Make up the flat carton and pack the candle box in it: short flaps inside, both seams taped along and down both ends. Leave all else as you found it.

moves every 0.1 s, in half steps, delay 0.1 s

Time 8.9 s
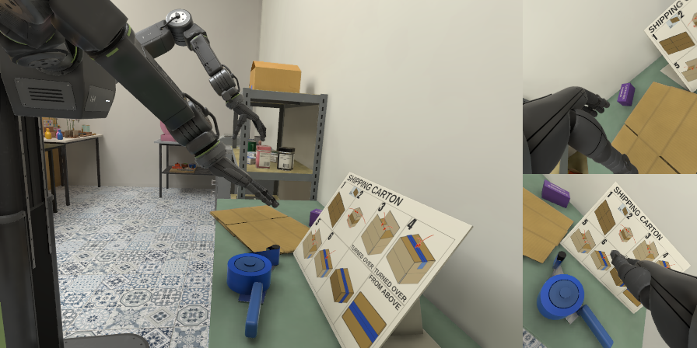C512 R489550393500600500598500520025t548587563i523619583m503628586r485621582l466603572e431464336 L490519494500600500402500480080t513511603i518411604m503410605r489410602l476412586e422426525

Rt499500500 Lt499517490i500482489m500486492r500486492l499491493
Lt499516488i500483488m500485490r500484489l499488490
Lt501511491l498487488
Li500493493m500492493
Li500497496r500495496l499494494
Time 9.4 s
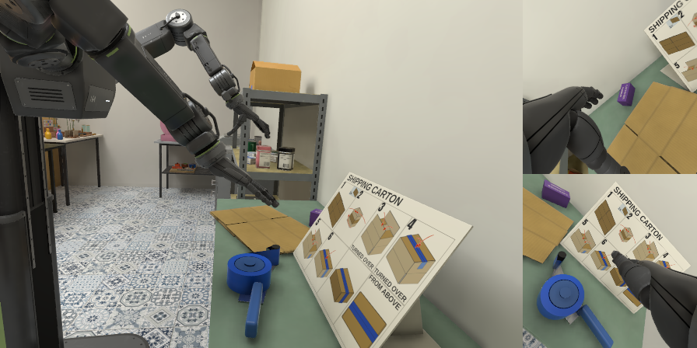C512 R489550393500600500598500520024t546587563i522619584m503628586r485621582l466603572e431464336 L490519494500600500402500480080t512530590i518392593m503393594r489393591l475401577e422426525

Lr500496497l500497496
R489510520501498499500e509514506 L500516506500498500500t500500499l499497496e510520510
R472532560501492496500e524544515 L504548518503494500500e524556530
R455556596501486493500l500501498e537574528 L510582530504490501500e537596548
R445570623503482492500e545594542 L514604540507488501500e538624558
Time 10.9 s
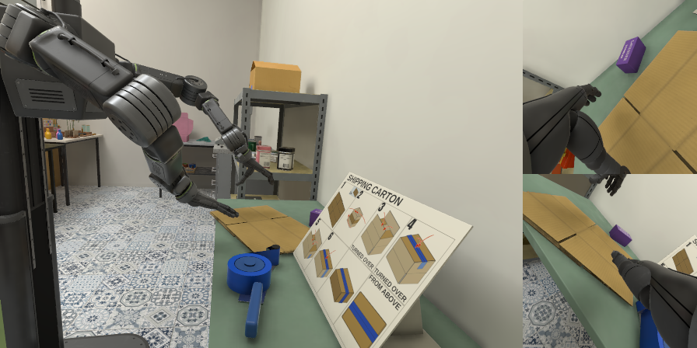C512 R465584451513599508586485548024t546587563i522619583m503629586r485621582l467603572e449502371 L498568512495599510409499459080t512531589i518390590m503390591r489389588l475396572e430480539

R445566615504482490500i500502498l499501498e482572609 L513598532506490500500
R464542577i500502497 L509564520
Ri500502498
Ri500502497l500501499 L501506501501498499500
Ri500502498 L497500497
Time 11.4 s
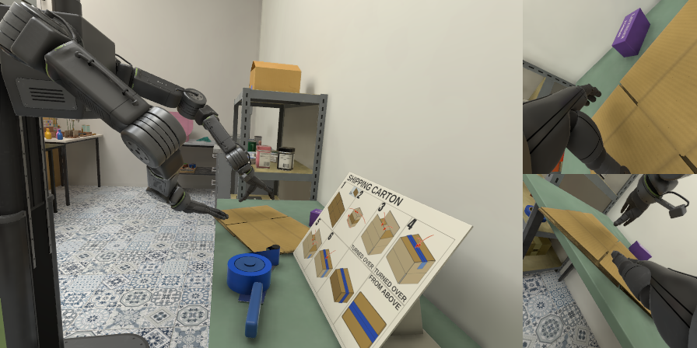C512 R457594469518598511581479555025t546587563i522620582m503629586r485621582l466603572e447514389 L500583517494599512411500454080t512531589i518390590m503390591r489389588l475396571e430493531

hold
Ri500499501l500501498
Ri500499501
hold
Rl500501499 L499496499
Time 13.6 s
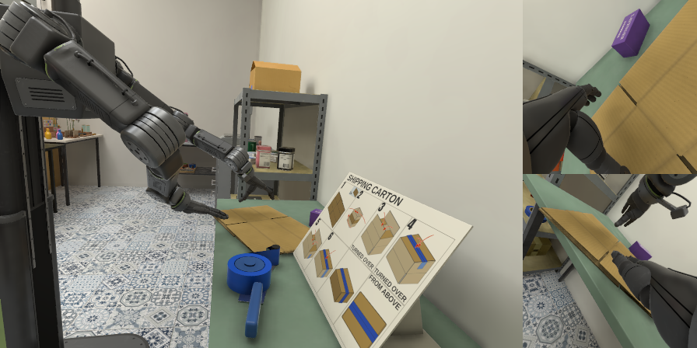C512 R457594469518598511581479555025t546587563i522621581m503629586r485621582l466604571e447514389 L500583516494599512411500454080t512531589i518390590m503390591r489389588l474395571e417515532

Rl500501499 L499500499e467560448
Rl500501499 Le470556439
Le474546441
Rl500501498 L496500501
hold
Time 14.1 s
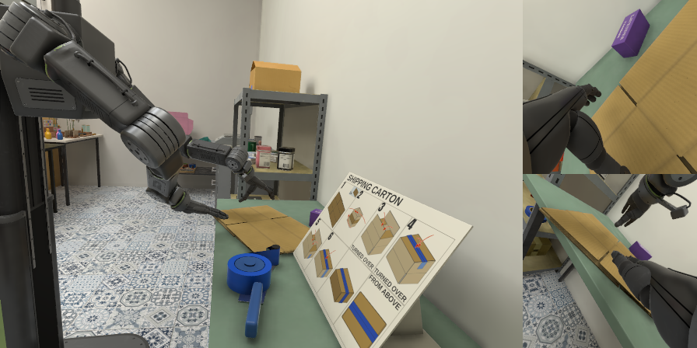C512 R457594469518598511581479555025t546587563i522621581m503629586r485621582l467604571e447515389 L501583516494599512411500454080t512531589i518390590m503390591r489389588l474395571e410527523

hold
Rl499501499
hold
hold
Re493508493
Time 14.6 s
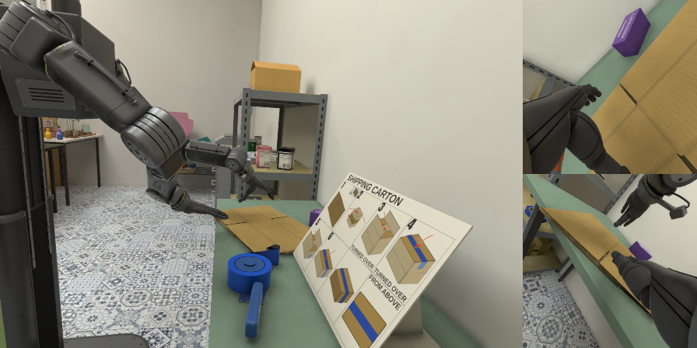C512 R457594469518598511581479555025t546587563i522621581m503629586r485621582l466604571e447515389 L500583517494599512411501454080t512531589i518390590m503390591r489389588l474395571e409529520

R497500500e470532473
Rl500500499e443556455
R497498500e423572447
R499498499e409578450
Rl500501499e399578459
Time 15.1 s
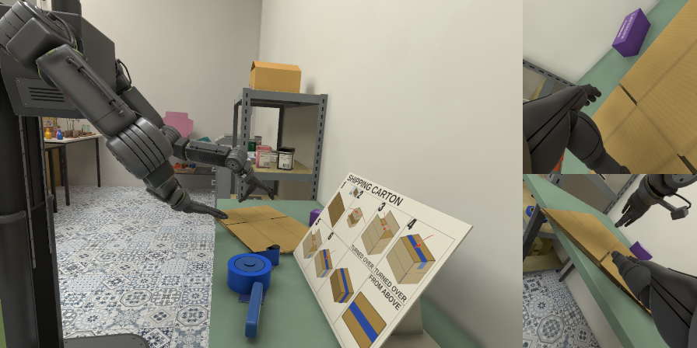C512 R456594469517598511581480555025t546587563i522621581m503629586r485621582l466603572e440521384 L500583517494599512411501454080t512531589i518390590m503390591r489389588l474395571e409529520

R501500496501500499500l500501499e392574469
Re388570482
Rl500501498e384564495
R500500497e380560508
Re377554522
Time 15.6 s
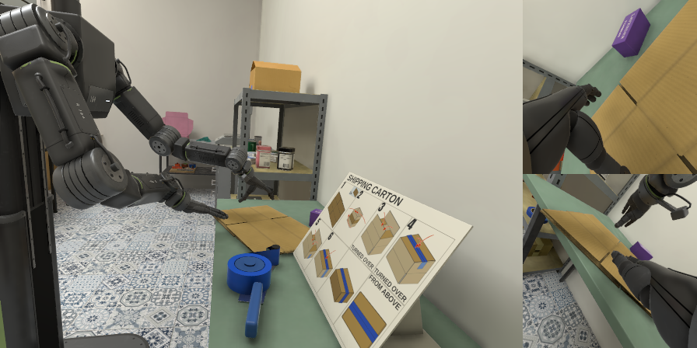C512 R456594469517598511581480556025t546587563i522621581m503629586r485621582l466604571e419536378 L500583517494599512411501454080t512531589i518390590m503390591r489389588l474395571e409529520

Rl500501499e376548535
Rl500501499e379540546
Re404528543
Rl500501498
hold
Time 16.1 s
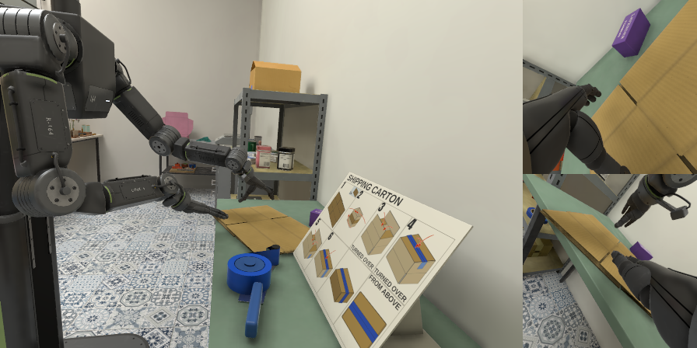C512 R457594469517598512581480555025t546587563i522621581m503629586r485621582l467604571e396545384 L500583517494599512411501454080t512531589i518390590m503390591r489389588l474395571e409529520

hold
Rl500501499
hold
R497500500
R500520500l499501498 L497520500
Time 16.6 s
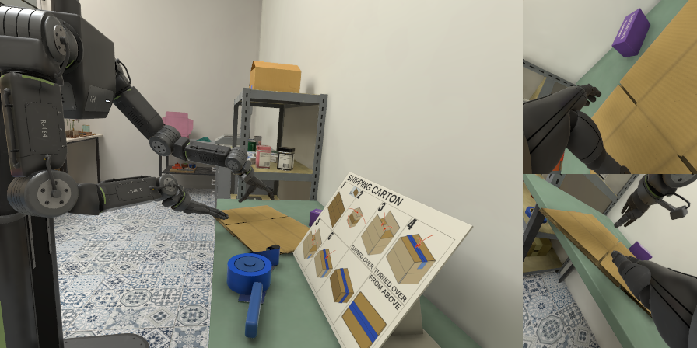C512 R457594469517598512581479555025t546587563i522621581m503629586r485621582l467604571e393546386 L500583517494599512411501454080t512531589i518390590m503390591r489389588l474395571e409529520

R503550503 L497550500
R506572503 L497578500
R506580503l500501499 L499588501
R503572503l500501499 L497582500
R501562501 L497570500
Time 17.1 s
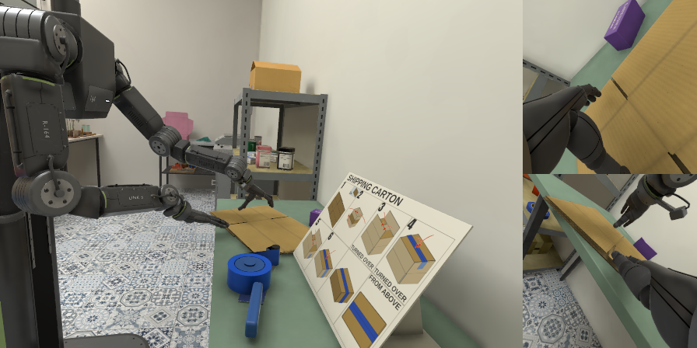C512 R458603469517598511581479555025t546587563i522621581m503629586r485621582l466603572e393546389 L500593517494599512411501454080t512531589i518390590m503390591r489389588l474395571e411529517

R499542501l500501499 L497548497
hold
Rm501499502
Ri500499501 Lt502500501
Lm502501502
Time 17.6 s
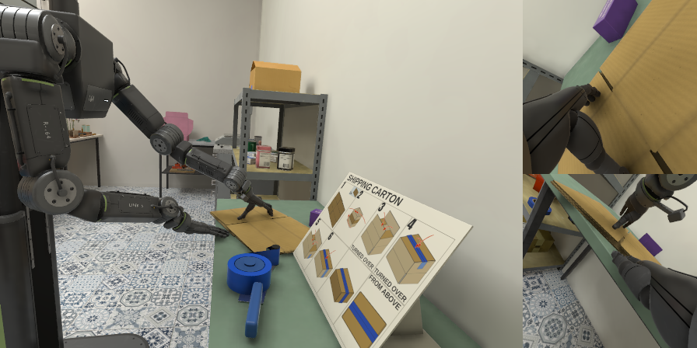C512 R458611470518598512581478555027t546587563i522622580m503631582r485623581l466604570e392547393 L500601517495599513411501454080t511531588i517389589m502388590r489389588l474395571e414527512

Ri500498502m501498503 L496512501i502501501
R503502500m501497503r501498502 Lt503500501m502502502
R508494503i500498503r501498503 Lm503502502
R514488506i500498503
R517488508i500498503m501495505 Li502501502
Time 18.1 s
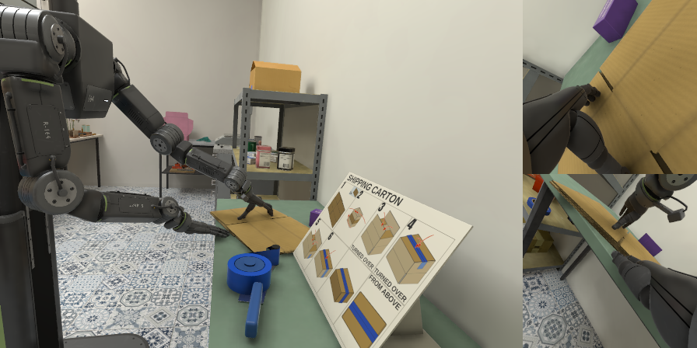C512 R458611470519597512581478555026t546587563i522621581m504630584r485622581l466604570e392547394 L501601517495599513411501454080t512532589i517389589m503388590r489389588l474395570e414527511

R517490508i500499501m501496504r500499501 Lt503499501m503503503
R513492507i500501499m500498502r499501498 Li502502502
R509490506
R509488506m500501499r500501499 Lt503499501i502502501m503504503
R511484506i500501498m500503498 Li502502501
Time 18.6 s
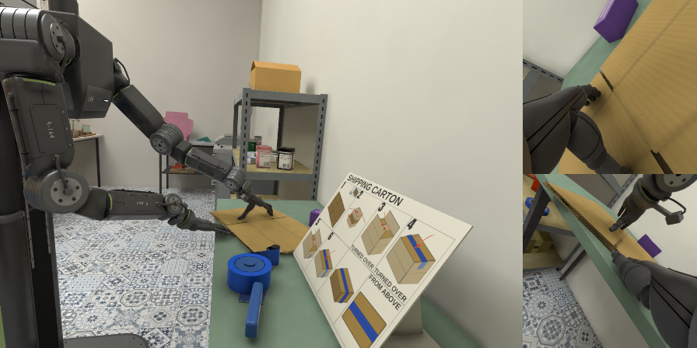C512 R460609471518598512581479555023t546587563i522621581m504625589r485622582l466604570e395546394 L500601517495599513411502454080t512532588i518389590m503388590r489389588l474395570e414527512

R513474507
R514464508m499505495 Lm502505502
R516456510i500501499m499504495r500499501
R517452511m499506494r500499501
R518450513m500509492r500500499
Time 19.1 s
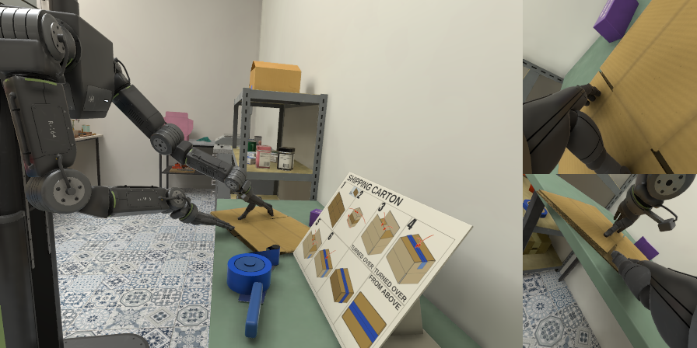C512 R462603472517598512581479555020t546587563i522620582m504619595r485621583l466604570e396546393 L501601517495599513411501454080t513532588i518389589m503388590r489389588l474395570e414527512

R516462510i500502498m500511490 Li502503502m502506504
R504494504m501514486
R497528497500498500500m501515483 Lm503507504
R497550494500494500500m502516482 Lt501498502i502503503
R507552490499480501500e540490486
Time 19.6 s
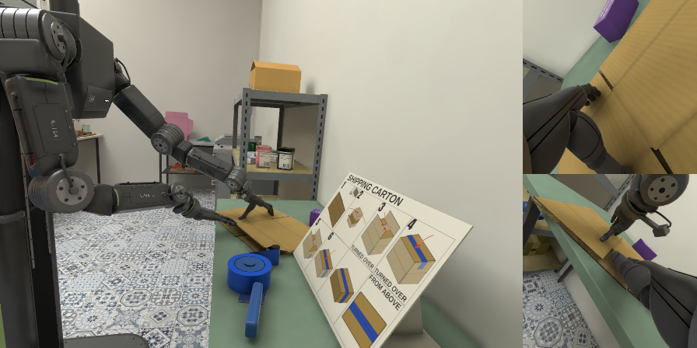C512 R463602472517598511581480555022t546587563i522621581m503623592r485622581l466604570e398546393 L501601517495599512412501453080t514532588i518389589m503388590r489389588l474395570e415527511

R531536486497454503500m502511486r500500501e606466456 Lm502508504
R548522477494434506500m503510487r501498504e664438437 Li501504503
R552516473493432507500m503510486
R548516471493444507500m503509486 Lm502508505
R535512479494464506500m502509485r504496505 Li501505503
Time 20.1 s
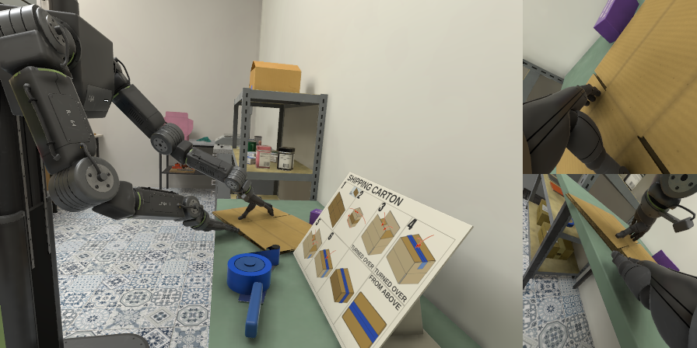C512 R468608469512598514559481578026t546587563i522621581m504629586r482623580l466604570e415540386 L501601517495599513411502454080t511531589i518389589m503388590r489389588l474395570e415526512

Rm500509486r504495505
Rm499507488r503495506 Lm503509505
Rm498507489r501496504 Lt504500501
Rr501494506 Lt505500501
R501502504m496507488r500496503
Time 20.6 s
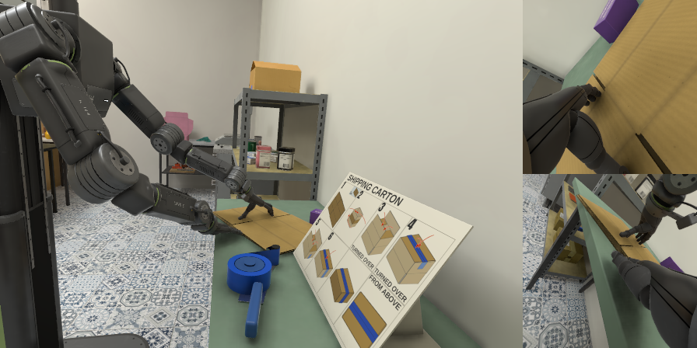C512 R472609466511598515550482585026t546587563i522621581m509630584r487623580l466604570e426533383 L501601517495599513411502454080t511531589i518390590m503389591r489389588l474395570e415526511

R496500501m495507488r500493506 Lt505500501
R487498496m494507488r499496503 Lm503509505
R486496494m495507488r499493506 Lt505500501
Rm494506489r500496503
R493498499m498499500r500498501
Rm500496505r499503495
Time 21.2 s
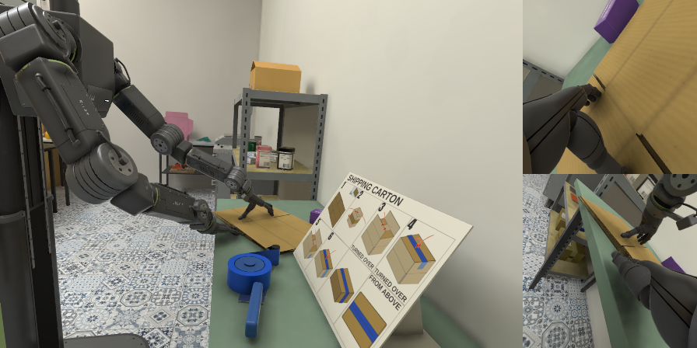C512 R470608465509599514550483585029t546587563i522621581m503635577r486618587l466604570e426533381 L501601517495599513411502454080t512531589i518391590m503389591r489389588l474395570e414527512

Rm501496506r499503495
Rr499503494
Rr500503494 Lt505500500i501503502
Rr500501498
R493500510501514499500r500501499
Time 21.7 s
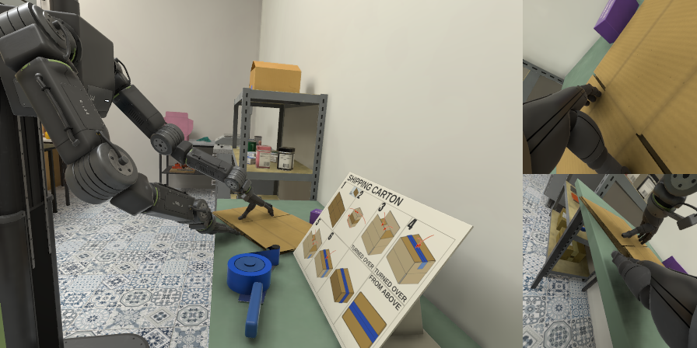C512 R470608465509599513550484585026t546587563i522621581m503630584r485620583l466604570e426533381 L501601517495599513411502454080t512531589i518391590m503389591r489389588l474395570e414527512

R486502517506532497500r500499502 Li500502502
R480504528507550496500r500501500
R482506533506560494500r500501500
R489506528503550494500
R499506518501534496500
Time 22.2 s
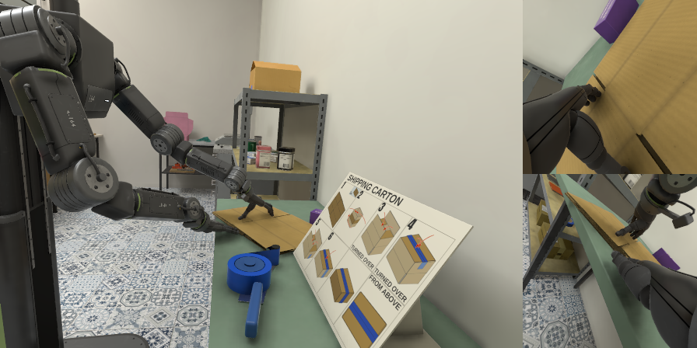C512 R468609469513598514566481572026t546587563i522621581m503630584r485622581l466604570e412541387 L501601517496599513411502454080t512531589i518390590m503389591r489389588l474395570e414527512

R507502513500516497500r500501499
R511500508
R514496508m500499501 Lt505499500
R511492508
R511486508 Li500502502m503509504
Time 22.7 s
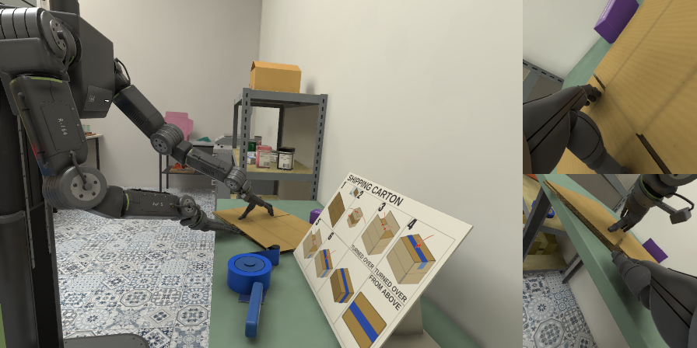C512 R468609472516598513576479562026t546587563i522621581m503630585r485623581l466604570e404545395 L501601517496599513411502454080t513531589i518390590m503389591r489389588l474395570e414527512

R507478507m501500499r501500500
R506480506
R503484503i501500500m500503497r500501499 Lm503509505
Rr500502497 Lt505499501
R501496501i501500500
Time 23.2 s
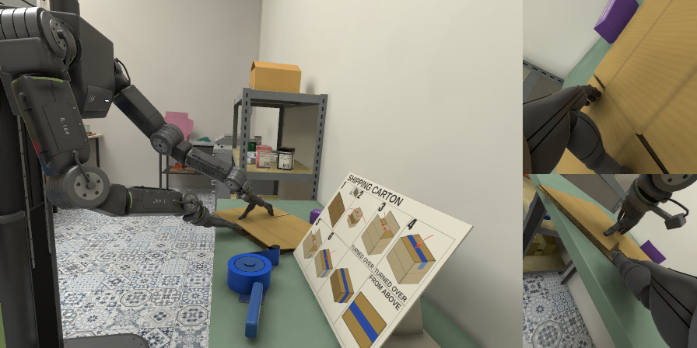C512 R470606473516598513576479562024t546587563i522621582m504627588r485621584l466604570e405544395 L501601517496599513411502454080t513531588i518390590m503389590r489389588l474395570e414527512

Ri500501498m500502498r500501498
Rm500502497 Li500503501
R504498499500494500500m500502496 Lt502496504i500507505m501508505r500504503l501504504
R511498489499478501500i500501498m500503496 Lt500491508i500512508m500511508r500510508l502508509
R518498476497462503500i500501499m500503495r500502498 Lt500488510i500512509m500512509r500512509l502511511
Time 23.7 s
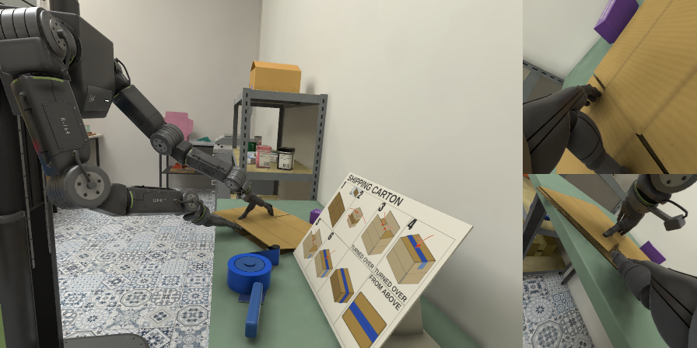C512 R470606474516598513575479563023t546587563i522619583m504626589r485620585l466604570e405544395 L501601517496599513411502454080t512531588i517391590m503390591r489391589l475398573e414527512

R525498469496448504500i500503497m500504494r500502497 Li501513509m501513509r500512508l501511510
R528498466494444506500i500502497m500504494r500503496 L490504499499502501500i501515510m501515510r500512508l500511508
R531498469494448506500i500502497m500504493r500503495 L484466493500504497500i501517511m501517510r500512506l500509506
R528498472496458504500m500504493r500504494 L473432485501508487500t502489507i501513508m501518509r500513504l500510505
R523496477497474503500i500502498m500503493r499504494 L457426469503516472500t502489507i501502500m501518507r500499499
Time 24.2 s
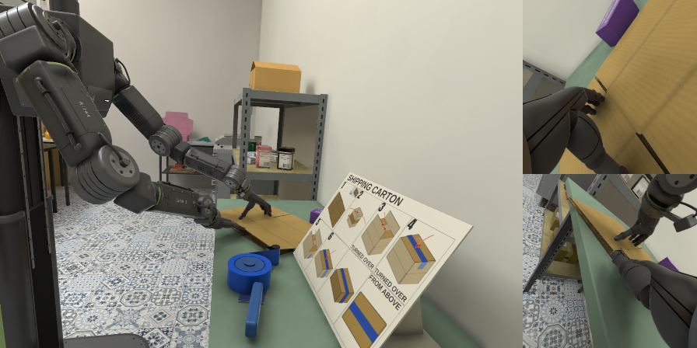C512 R474606469509599514550483585024t546587563i522620582m504628587r486619586l467604571e426534385 L500598516498599513411504455080t512524596i517402600m503400601r489409601l476414587e412528513

Rm500502495r499504494 L440436452505524455500t501492505m501514503l500505503
Rm500499499r499503495 L426460438507530442500t500493504m501512501l500502501
Ri500501498m499501498r500500499l500499501 L420476430508532435500t500493503m500511500l500506503
Rm499502498l499500500 L422484428507532433500t500490503m500512500l501512502e378538512
Ri500499500m499501499r500501498l499500500 L422488428507534433500t500488502m500512500l501516502e387530501
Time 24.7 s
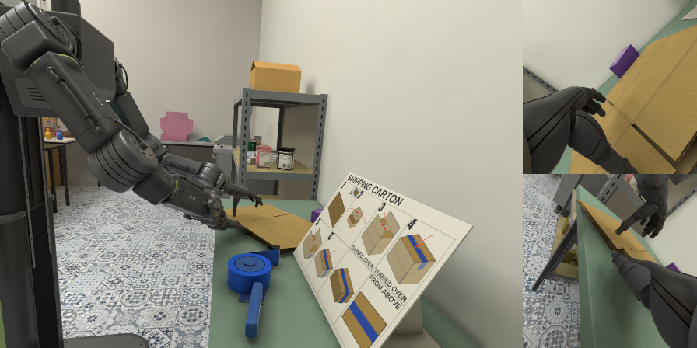C512 R476605466507599514543484589025t546587563i522622580m504628584r485620584l467604571e435526383 L490588507532593516411536471080t512511603i518400598m503421605r489405600l476422591e390539523

Ri500499501m499502499r500500499l500499501 L423490430507534433500m500512500e401522495
Rm499501500r500500499l501500500 L425494431508534435500t500492500m500512500l500504500e421516495
Rm499501500 L436506440507530445500t500490500m500511500l500503500
Rm499500500r500504495l501500500 L450520451505524458500t500488500m500505500l500503500
Rm499500500l500499501 L469534469501516473500t500488500m500504500
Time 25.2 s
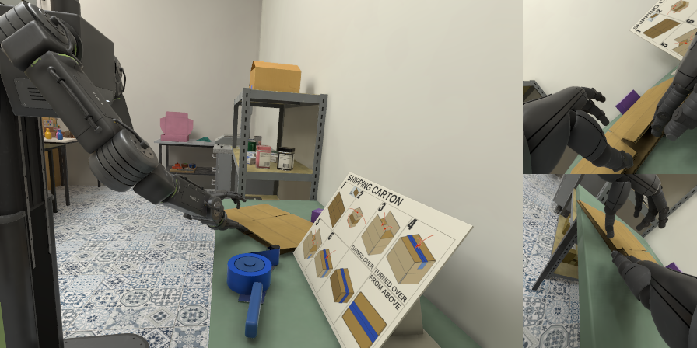C512 R476605466507599514543484589025t546587563i522621581m504629585r486617588l467604571e435526383 L478587494570571510430571491064t513496605i518400598m503439605r489405600l477437592e371544523

L489542483t500488500
Rm499501499 L510540496t500496500m500501500l500497500
L530530504t501486498i500509504m500504499r500502501l500486499
L545520505t500501500i500503502m500501500r500503502l500497500
Rm499501499 L550510507t500498500i500507504m500500501r500508502l500502499
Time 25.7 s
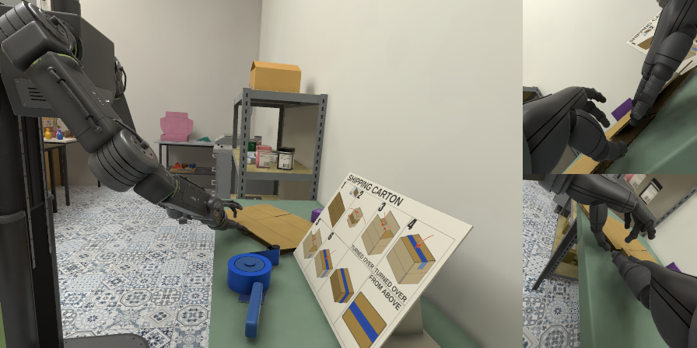C512 R476605466507599514543484589025t546587563i522621581m504628586r486619585l467603572e435526383 L479594491577564506436577494045t513481604i518404600m503442605r489406600l477431592e375544521

L537504505t499501501i500508505m500498501r500512502l500508500
Li500510505m500499500r500512501l500503500
Lt500498500i500511503r500512500l500503500
Li500510501r500512500
Rm500502498 L500498500i500511500r500512500
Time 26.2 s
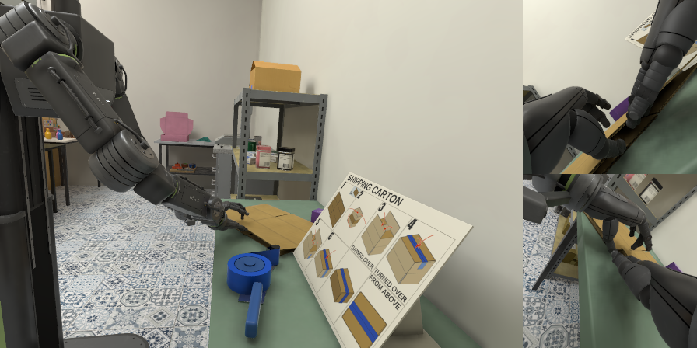C512 R476605466507599514543484589025t546587563i522621581m503628586r486619585l467603572e435526383 L484595492576564506436577495038t513480605i518416605m503442605r489422602l477438592e382543519

Li500512500r500512500
Rm500502498 Li500512500r500512500
Li500512500r500505500
Li500512500r500505500
R497496500 Lt501491498i500504500m500503499r500503500
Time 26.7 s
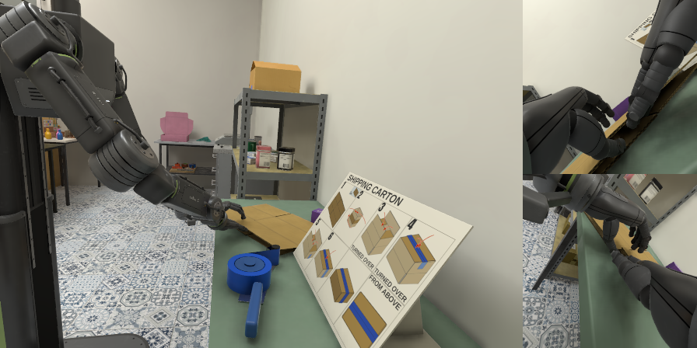C512 R477605466507599514543485589025t546587563i522621581m504629586r486619585l467603572e435526383 L485595492576564506436577494029t513480604i518434605m503442605r489437602l477439592e382543518

Lt502476492i500509498m500506498
R497498500m500502498 Lt503471488i499511497m500508497r500502500
Lt499508502i500503500m500497501
Rm500499501 Lt498520505
Rm500499500 Lt498523505i501496502m500495502
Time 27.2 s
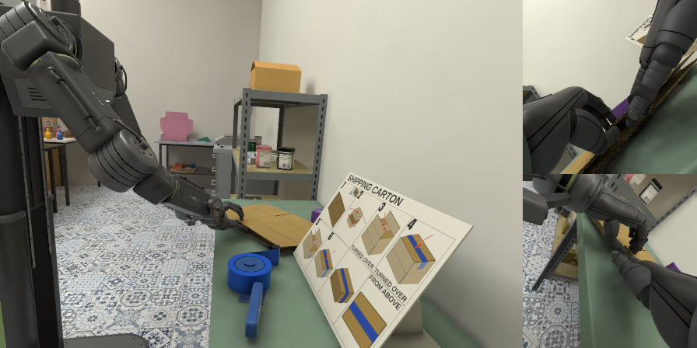C512 R476605466507599514543484589026t546587563i522621581m504631584r486619585l467603572e435526383 L485595492576564506436577495010t514467602i517444604m503444604r489441602l477439592e382543518

R501498501500498500500m500499500 Lt499512502i500498501m500498501
R510498504m500500499 L500500500t500502500
R516502507 L501500499500498500500t500499500
R520506508 L504500499
R523510508 L507498499500496500500t500499500
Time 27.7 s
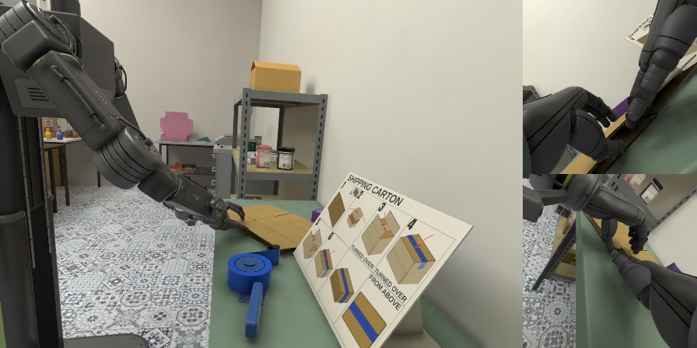C512 R478605467507599514542484589025t546587563i522621581m504627586r486620585l467603572e437525384 L485595492576564506436577494027t512481605i518441606m503441606r489441602l477439592e382543518

R524510507m499502499 L507498499500496500500
R521512507 L507496499500496500500
R516514507m499501500 L507498496500496500500
R510514504m499501499 L506498497500496500500
Rm499500500
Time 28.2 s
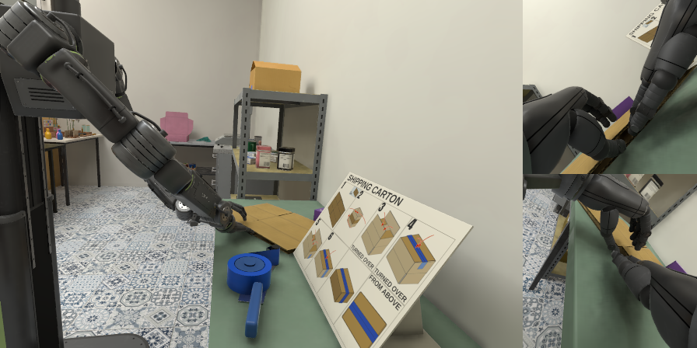C512 R482608469507599514542484589026t546587563i522621581m504630585r486620584l467603572e442521391 L487595492576564508436577492027t512481605i518441606m503441606r489441602l477439592e384543516

Rm499499501r499501498
Rr498501498
hold
Rm499499501
Rm498498502r497500498 L501500501
Rr497500498 L507500504500496500500
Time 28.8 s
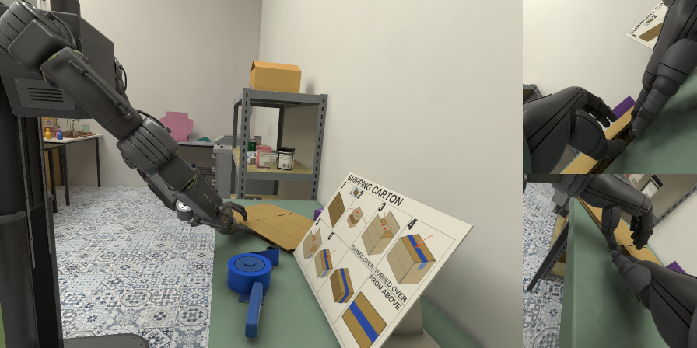C512 R483609469508599515542483589026t546587563i522621581m504631583r486622582l467603572e443520394 L487595492576564509436577492027t512481605i518441606m503441606r489441602l477439592e384543515

Rm498497503r497500497 L514502506500494500500
Rm498496504 L518502507
L520500508
Rm498496504r499501497 L518498507
R497500500r499501499 L513498507
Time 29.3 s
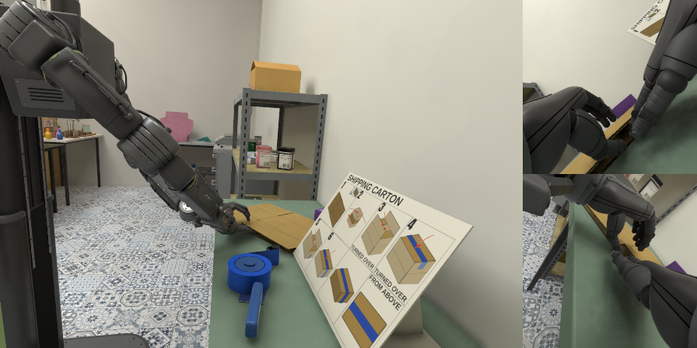C512 R483609469508599515542483589026t546587563i522621581m504631583r485621580l467603572e443520394 L490596493576564511436577490027t512480605i518441606m503441606r489441602l477439592e387542514

hold
Rm499496505
Rm499495506r499500500
hold
Rr500500501
Rm499494507 Lt500499500i500502500m500501500
L501498499t500495500i500506500m500506500r500505500l500505500
Rr500501499 L503498497500498500500i500506500
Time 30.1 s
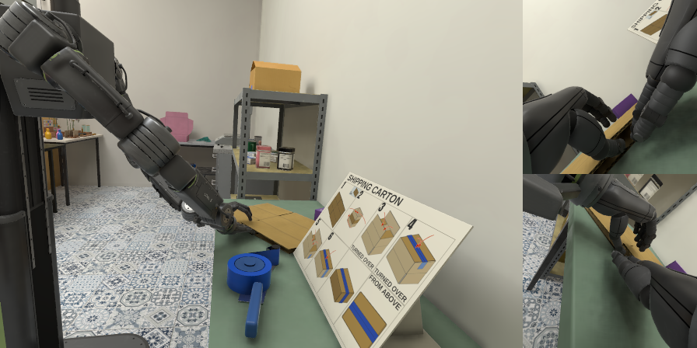C512 R483609469508599515542483589026t546587563i522621581m504630583r485621581l467603572e443520394 L492596493576564511436576490025t512480605i517442606m503441606r489441602l477439592e389542513

Rm498494508r500501499 Lt500495500i500506500m500506500r500505500l500505500
Rm498493508 Lt500501500i500507500m500506500r500505500l500505500
Lt500501500i500506500m500506500r500505500l500505500
Rm498492508 L500498500i500507500m500506500r500505500l500505500
Rr500501500 Li500507500m500506500r500505500l500505500
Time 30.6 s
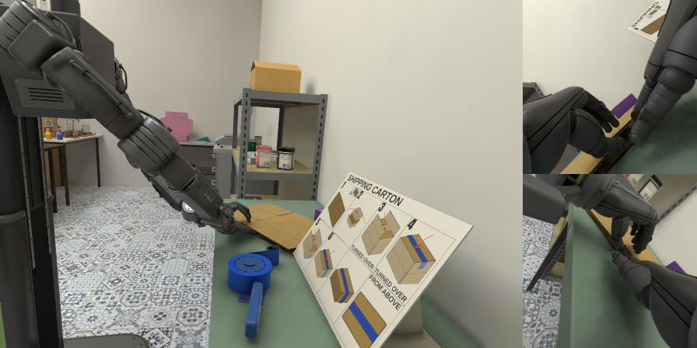C512 R483609469508599515542483589026t546587563i522621581m504630584r485622581l467603572e443520394 L492595493576564511436576490013t512477605i518452606m503451606r489449602l477448592e389542513

Li500506499m500506499r500505500l500505500
R496498499m499492508r500499501 L499496499t501493499m500502499r500507500l500507500
R494492497r500499501 L499494499t501486496i500506497m500502498r500508500l500508500
R494490497m499492508 L493492496t502478493i499509496m500503498
L486488492t502478492i499511495m500504498
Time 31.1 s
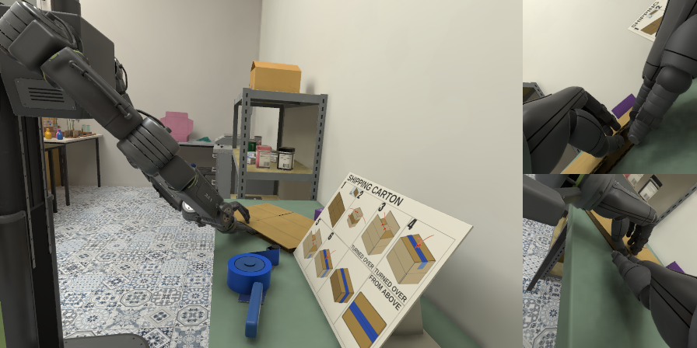C512 R483608469507599515542483589025t546587563i522621581m503628586r485622582l467603572e443520393 L492595493576564511436576489004t513474604i518457605m503457604r489458603l476457592e389542513

L482488487i498513494m500505498r500502500
L477490486500498500500i498514493m501506497r501504498l500501500
R494504500m499497504 L480494486r501505498
R496512501m498498503 L483496489t500480492
R497512500 Lr501501500
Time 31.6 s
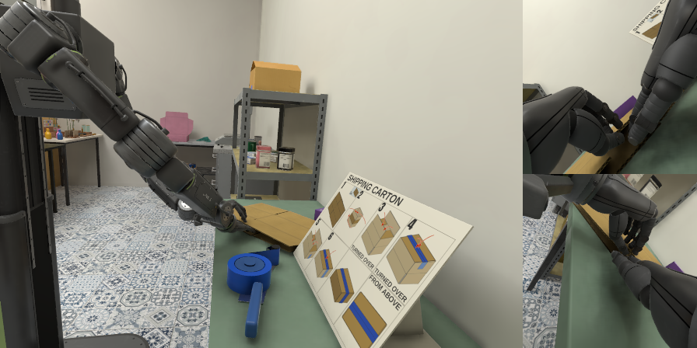C512 R483608469507599515542483589024t546587563i522621581m504627588r485622582l467603572e442520392 L489593491576564512437577489002t515473604i522458605m504458604r489462602l476460592e385543513

R497510500
Rm498496504
L496502496
R494504500496500501500m498496504 Lt499480492i495515493
Rm498496504
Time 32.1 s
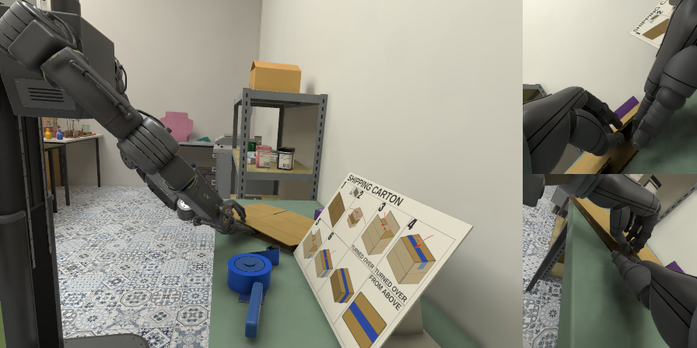C512 R483609469508598516542482589026t546587563i522621581m504629585r485622582l467603572e443520393 L489593491576564513437577489002t515473604i521458605m504458604r490462602l476460592e385543513

R494502500
Rm498494506 Li499513493r500502499
L496500499
R492502503
R483502506497502503500 L492500500500504503500
R476502504497506503500m499494506 L486500500501508501500i500512495
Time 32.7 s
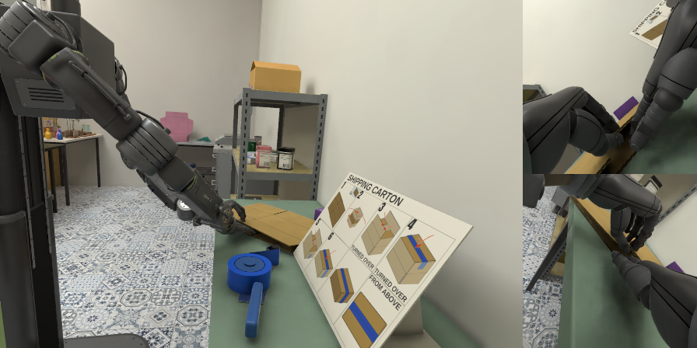C512 R483609469508598516542482589026t546587563i522621581m503629585r485622582l467603572e443520393 L489593490576564512437577489002t513472604i516459604m504458604r490462602l476460592e385543513

R465502504497512503500 L477500503500514500500
R456502504496518501500m501494507 L472500503500520500500
R451504504496524501500m502493507 L466500506499524501500
R448504505496528501500m503493507 L465500504500526503500
R449506506496528501500m503494507 L466500506500526503500i494512494m500502499
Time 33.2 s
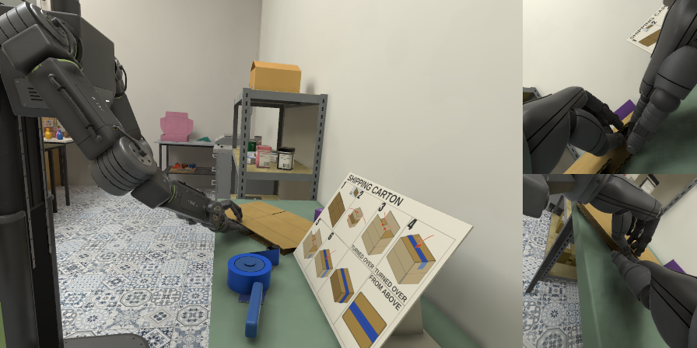C512 R477608470508598516549482586026t546587563i522621581m500629585r485622582l467603572e430531388 L485593491577563506437577495001t515473604i522459605m504459603r490463602l476460592e382543519

R453506507496526501500m504493507 L469500506500526503500
R462504504496520501500m504493508 L476500507499522501500
R472504503496516501500 L483500506500516500500
Rm503493508 L490500504
R490504499
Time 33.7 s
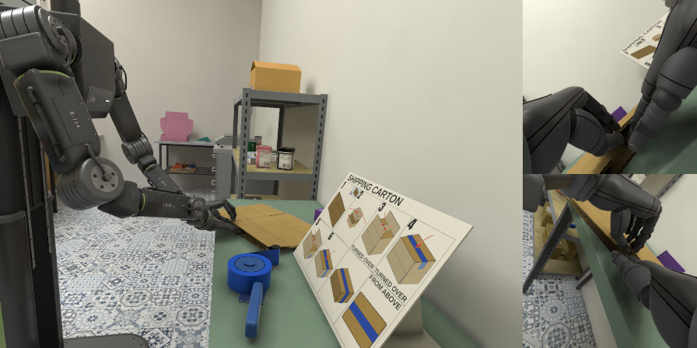C512 R469609472510599514562483577026t546587563i522621581m503630585r485622582l467603572e414541389 L480593492577564494436577505001t514473604i517459605m504459604r490463602l476460592e379541528

hold
R494502497497500500500m502493508
hold
Rm502493507 L499500501500500503500
R497504497m501492508
